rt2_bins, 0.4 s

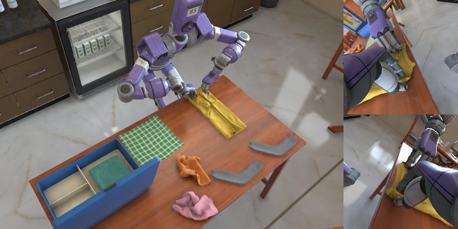R 337 -80 17, 2 8 -100, 9 99 9, 14, tips 15 32 125, 21 61 126, 4 61 125, -13 60 122. L 350 60 17, 2 -9 -100, -8 99 -9, 14, tips 15 -32 125, 21 -60 126, 4 -61 125, -13 -60 122. Base. Camera 1343 -1045 1486, -49 41 -77, 61 79 3

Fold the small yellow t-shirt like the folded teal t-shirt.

0 128 128 128 128 128 128 255 128 132 128 128 123 128 128 130 128 128 123 128 128 128 128 128 128 128 255 128 125 128 128 134 128 128 132 128 128 133 128 128 128 128
